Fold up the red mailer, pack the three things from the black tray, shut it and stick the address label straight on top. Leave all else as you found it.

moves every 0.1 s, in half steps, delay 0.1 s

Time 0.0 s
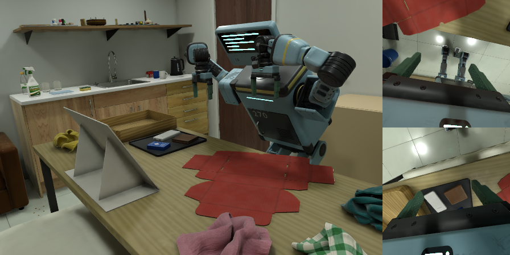C516 R508569636499600500561500421110e499515713 L573560570500600500438500579110e623529517

hold
B501501504
B504504514
B507508528
B510512542
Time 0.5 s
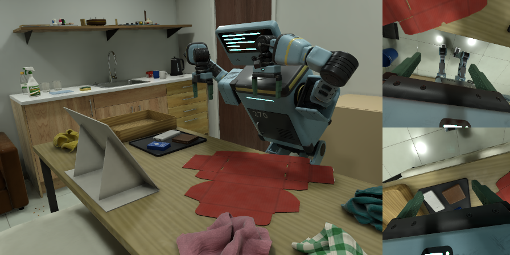C516 R508569630499600499564500424110e496515706 L576560567500600500435500576110e628529515

B513516554
B516519563
B517520569
B517521573
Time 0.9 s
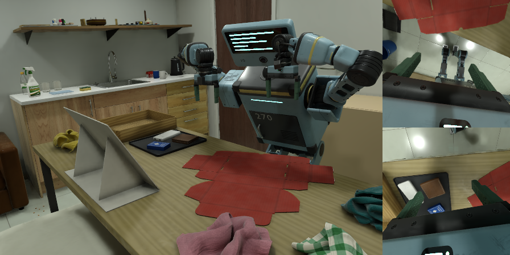C516 R513569605499600500575500434110e490515684 L590560553500600500424500565110e646529511

B518522574
B517522572
B516520568
B514518561
